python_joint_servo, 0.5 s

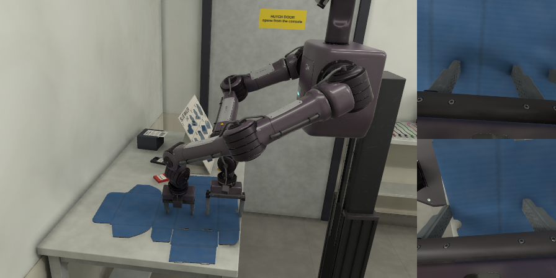R joints 68 6 -111 82 -64 -20 76, 367 25 20, 2 0 -100, 100 1 2, 110. L joints 64 16 -98 56 -51 4 38, 531 27 17, 0 -35 -94, -100 0 0, 80. Torso joints 894. Base. Camera 407 1116 742, 2 -93 -37, -100 -4 3
right.servo_j([1.181, 0.099, -1.932, 1.437, -1.116, -0.356, 1.326])
right.gripper.move(0.110)
left.servo_j([1.123, 0.276, -1.715, 0.979, -0.886, 0.066, 0.666])
left.gripper.move(0.080)
torso.move(0.894)
base.move(0.000, 0.000, 0.000)

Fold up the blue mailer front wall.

right.servo_j([1.239, 0.115, -1.904, 1.488, -1.162, -0.332, 1.363])
left.servo_j([1.109, 0.265, -1.725, 0.956, -0.873, 0.066, 0.658])
